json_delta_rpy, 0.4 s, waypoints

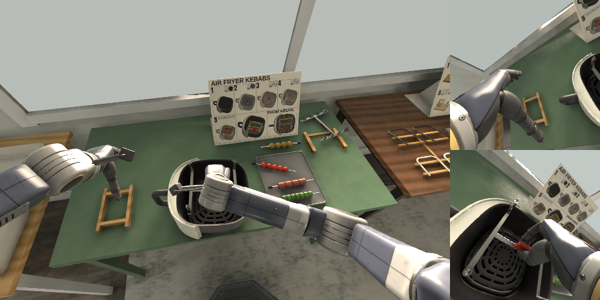R 488 67 943, 2 0 -100, 99 -11 2, 7, tips 15 35 124, 23 57 126, 6 57 125, -10 43 56, -22 42 51. L 503 332 1073, 0 0 -100, -99 -17 0, 96, tips 17 30 115, 23 -122 116, 4 -123 122, -14 -122 116, -34 -117 93. Base. Camera 170 73 1573, 60 -9 -80, -15 -99 0

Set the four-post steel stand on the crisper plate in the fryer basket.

{"right": {"position": {"x": -0.6, "y": 0.0, "z": -75.6}, "rotation": {"roll": -0.1, "pitch": -0.4, "yaw": 0.1}, "grip": 0.00, "thumb": {"thumb_x": 1.8, "thumb_y": 12.3, "thumb_z": -4.0}, "index": {"index_x": -1.2, "index_y": -7.5, "index_z": -2.7}, "middle": {"middle_x": -0.6, "middle_y": -4.7, "middle_z": -1.7}, "ring": {"ring_x": -0.2, "ring_y": 0.3, "ring_z": -0.1}, "little": {"little_x": 0.5, "little_y": -0.4, "little_z": 0.9}}, "left": {"position": {"x": -0.1, "y": -0.2, "z": 0.1}, "rotation": {"roll": 0.1, "pitch": 0.0, "yaw": 0.0}, "thumb": {"thumb_x": -0.2, "thumb_y": 1.6, "thumb_z": -0.8}, "index": {"index_x": -0.3, "index_y": -1.5, "index_z": -1.9}, "middle": {"middle_x": 0.2, "middle_y": 0.5, "middle_z": 0.4}, "ring": {"ring_x": 0.0, "ring_y": 0.2, "ring_z": 0.1}, "little": {"little_x": 0.0, "little_y": -0.1, "little_z": 0.1}}, "base": {"forward": 0.1, "left": 0.0, "turn_left": 0.0}}
